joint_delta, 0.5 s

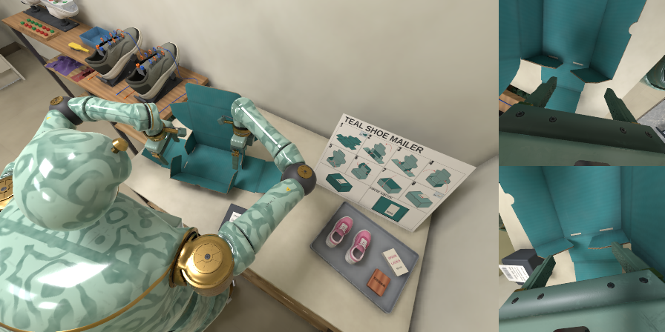R joints 96 33 -81 89 139 -127 11, 525 -164 113, -23 1 -97, 97 2 -23, 106. L joints 100 29 -80 121 126 -123 44, 446 81 153, 13 0 -99, -99 -1 -13, 90. Torso joints 205. Base. Camera 69 -335 840, 50 14 -85, 30 -96 1

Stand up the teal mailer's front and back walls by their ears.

R492494494484507497493499 L431502483503410522481500 B500500500
